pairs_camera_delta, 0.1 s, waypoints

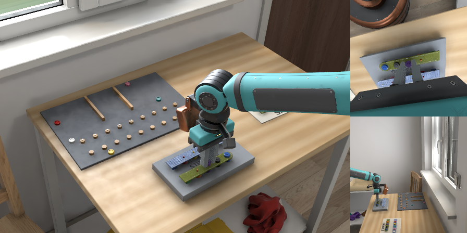R 86 114 1216, -5 77 64, -80 35 -48, 16. Base. Camera 923, 4 -77 -64

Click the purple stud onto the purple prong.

position x=-1 y=+7 z=+6 rotation rx=+0.1 ry=+0.4 rz=+0.3 grip=-16 | base forward=+0 left=+0 turn_left=+0.0
